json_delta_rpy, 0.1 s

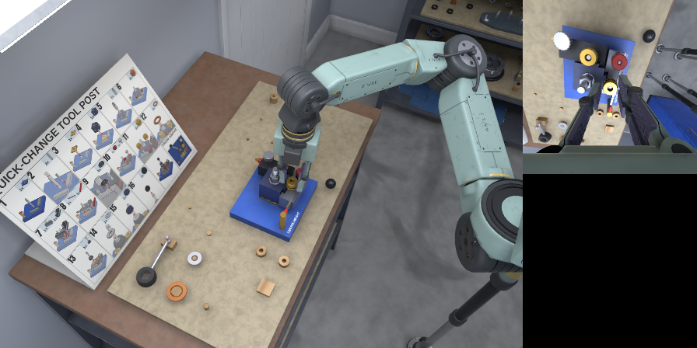R 630 14 126, 0 1 -100, -97 -24 0, 27. Base. Camera 421 551 906, 28 -53 -80, -87 -48 1

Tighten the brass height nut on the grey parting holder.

{"arm": {"position": {"x": 0.1, "y": 0.4, "z": 0.0}, "rotation": {"roll": 0.1, "pitch": 0.0, "yaw": 12.3}}}
